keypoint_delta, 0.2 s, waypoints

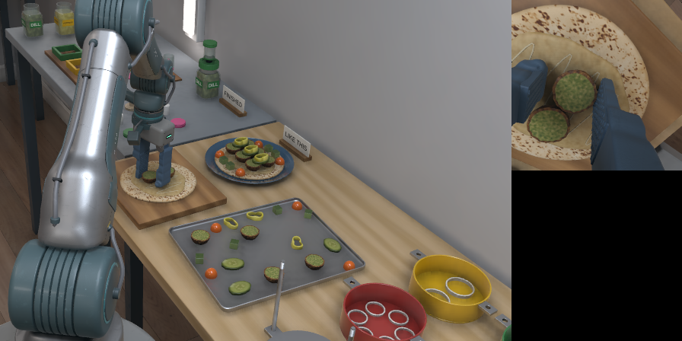R -182 824 1314, -7 100 4, -84 -8 54, 46. Base. Camera 868, 5 52 85, 100 -9 0

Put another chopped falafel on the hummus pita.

R499493501500499500500499500 B500500500
